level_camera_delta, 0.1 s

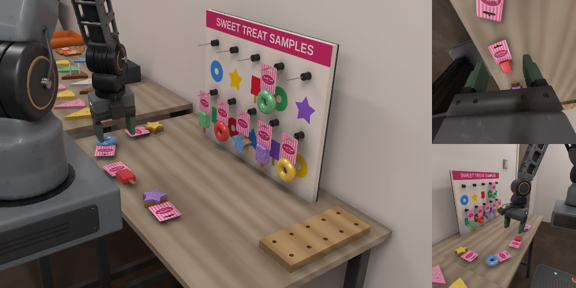R -232 465 1029, 1 99 12, 88 -7 47, 66. Camera 571, 1 43 90, 100 -3 0

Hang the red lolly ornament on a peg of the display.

R491514498490488500500
